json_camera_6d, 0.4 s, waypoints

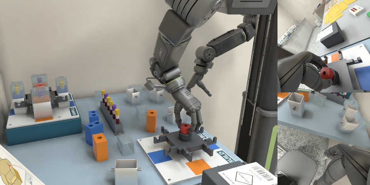R 273 27 1171, 39 91 12, -92 37 14, 81, tips 13 -10 103, 18 89 104, 3 90 105, -11 90 102, -24 88 86. L 141 103 774, 1 93 38, -75 -24 61, 24, tips 14 -21 104, 20 -58 106, 5 -57 105, -8 -35 48, -18 -34 43. Base. Camera 1287, 0 -93 -36
{"right": {"position": [0.273, 0.027, 1.171], "rotation": [-0.086, 0.162, -0.983, -0.918, 0.370, 0.141], "gripper": 0.081, "thumb": [0.013, -0.010, 0.103], "index": [0.018, 0.089, 0.104], "middle": [0.003, 0.090, 0.105], "ring": [-0.011, 0.090, 0.102], "little": [-0.024, 0.088, 0.086]}, "left": {"position": [0.141, 0.103, 0.774], "rotation": [-0.657, 0.289, -0.697, -0.754, -0.242, 0.611], "gripper": 0.024, "thumb": [0.014, -0.021, 0.104], "index": [0.020, -0.058, 0.106], "middle": [0.005, -0.057, 0.105], "ring": [-0.008, -0.035, 0.048], "little": [-0.018, -0.034, 0.043]}, "base": [0.000, 0.000, 0.000]}

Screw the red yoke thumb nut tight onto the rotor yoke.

{"right": {"position": [0.273, 0.027, 1.172], "rotation": [-0.086, 0.162, -0.983, -0.919, 0.369, 0.141], "gripper": 0.081, "thumb": [0.013, -0.010, 0.103], "index": [0.018, 0.089, 0.104], "middle": [0.003, 0.090, 0.105], "ring": [-0.011, 0.090, 0.102], "little": [-0.024, 0.088, 0.086]}, "left": {"position": [0.140, 0.103, 0.773], "rotation": [-0.754, 0.256, -0.605, -0.657, -0.267, 0.705], "gripper": 0.009, "thumb": [0.013, -0.042, 0.097], "index": [0.018, -0.045, 0.102], "middle": [0.005, -0.046, 0.101], "ring": [-0.008, -0.035, 0.048], "little": [-0.018, -0.035, 0.042]}, "base": [0.000, 0.000, 0.000]}
